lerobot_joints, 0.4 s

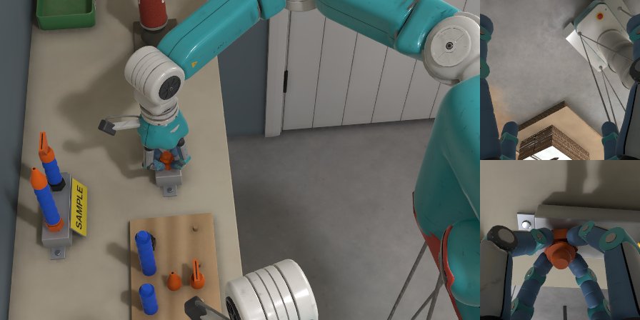R joints 45 73 -51 95 -99 82 -11, 448 -436 900, -1 0 -100, -76 -65 1, 21, tips 0 -17 122, 17 0 122, 0 18 122, -16 0 123. L joints 97 37 -69 98 -78 95 -9, 415 61 1108, 0 0 -100, 0 -100 0, 126, tips 0 73 123, 73 0 123, 0 -73 123, -73 0 123. Torso joints 486. Base. Camera 517 348 1965, -14 -57 -81, -97 25 0
{"right_j1.pos": 44.7, "right_j2.pos": 72.5, "right_j3.pos": -50.9, "right_j4.pos": 94.6, "right_j5.pos": -99.2, "right_j6.pos": 82.4, "right_j7.pos": -10.7, "right_grip.pos": 17, "right_thumb_x.pos": 0.0, "right_thumb_y.pos": -16.7, "right_thumb_z.pos": 121.7, "right_index_x.pos": 17.3, "right_index_y.pos": 0.0, "right_index_z.pos": 122.3, "right_middle_x.pos": 0.0, "right_middle_y.pos": 18.1, "right_middle_z.pos": 122.5, "right_ring_x.pos": -15.9, "right_ring_y.pos": 0.0, "right_ring_z.pos": 122.6, "left_j1.pos": 96.9, "left_j2.pos": 37.2, "left_j3.pos": -68.9, "left_j4.pos": 97.7, "left_j5.pos": -77.8, "left_j6.pos": 95.1, "left_j7.pos": -8.6, "left_grip.pos": 100, "left_thumb_x.pos": 0.0, "left_thumb_y.pos": 72.7, "left_thumb_z.pos": 123.1, "left_index_x.pos": 72.8, "left_index_y.pos": 0.0, "left_index_z.pos": 123.1, "left_middle_x.pos": 0.0, "left_middle_y.pos": -72.8, "left_middle_z.pos": 123.1, "left_ring_x.pos": -72.8, "left_ring_y.pos": 0.0, "left_ring_z.pos": 123.1, "t1.pos": 486.4, "forward.pos": 0.0, "left.pos": 0.0, "turn_left.pos": 0.0}

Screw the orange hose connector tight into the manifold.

{"right_j1.pos": 43.1, "right_j2.pos": 71.7, "right_j3.pos": -48.2, "right_j4.pos": 94.5, "right_j5.pos": -100.3, "right_j6.pos": 83.6, "right_j7.pos": 39.5, "right_grip.pos": 5, "right_thumb_x.pos": 0.0, "right_thumb_y.pos": -2.4, "right_thumb_z.pos": 113.8, "right_index_x.pos": -5.5, "right_index_y.pos": 0.0, "right_index_z.pos": 109.6, "right_middle_x.pos": 0.0, "right_middle_y.pos": -4.4, "right_middle_z.pos": 109.9, "right_ring_x.pos": 7.0, "right_ring_y.pos": 0.0, "right_ring_z.pos": 108.5, "left_j1.pos": 96.9, "left_j2.pos": 37.2, "left_j3.pos": -68.9, "left_j4.pos": 97.7, "left_j5.pos": -77.8, "left_j6.pos": 95.1, "left_j7.pos": -8.6, "left_grip.pos": 100, "left_thumb_x.pos": 0.0, "left_thumb_y.pos": 72.7, "left_thumb_z.pos": 123.1, "left_index_x.pos": 72.8, "left_index_y.pos": 0.0, "left_index_z.pos": 123.1, "left_middle_x.pos": 0.0, "left_middle_y.pos": -72.8, "left_middle_z.pos": 123.1, "left_ring_x.pos": -72.8, "left_ring_y.pos": 0.0, "left_ring_z.pos": 123.1, "t1.pos": 486.4, "forward.pos": -0.1, "left.pos": 0.0, "turn_left.pos": 0.0}
